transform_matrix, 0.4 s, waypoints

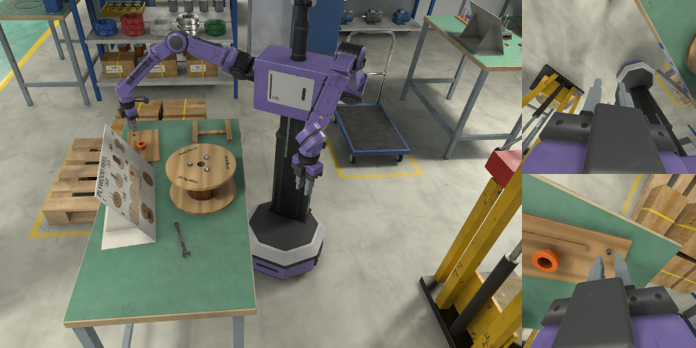R 298 -730 915, 0 0 -100, -48 -88 0, 22. L 572 213 1114, 0 0 -100, -44 -90 0, 28. Base. Camera 1500 407 1981, -71 -27 -66, -38 92 3
right matrix: 0.876 -0.483 0.002 0.298 -0.483 -0.876 -0.003 -0.730 0.003 0.002 -1.000 0.915; gripper: 0.022
left matrix: 0.899 -0.438 0.002 0.572 -0.438 -0.899 0.003 0.213 0.000 -0.004 -1.000 1.114; gripper: 0.028
base: 0.000 0.000 0.000

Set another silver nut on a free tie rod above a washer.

right matrix: 0.878 -0.478 0.000 0.300 -0.478 -0.878 -0.001 -0.731 0.000 0.001 -1.000 0.884
